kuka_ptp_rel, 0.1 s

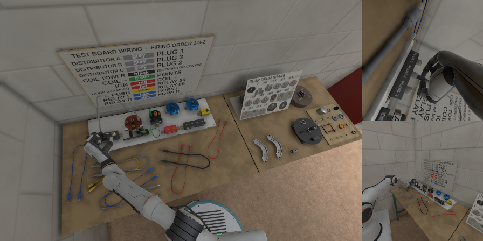R joints -55 76 52 -150 48 57, 730 675 93, 97 -14 -18, 16 98 10, 2, tips 21 50 154, 26 83 157, 9 64 89, -15 61 79, -31 60 72. Torso joints 539. Base. Camera 360 365 989, 43 -14 -89, -9 -99 11

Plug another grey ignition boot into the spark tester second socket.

PTP_REL {A1 -0.07, A2 -1.08, A3 0.91, A4 1.57, A5 -1.44, A6 0.50}
GRIP(4.2)
SET_thumb({thumb_x -0.1, thumb_y -2.5, thumb_z 0.2})
SET_index({index_x -0.1, index_y 1.7, index_z 0.1})
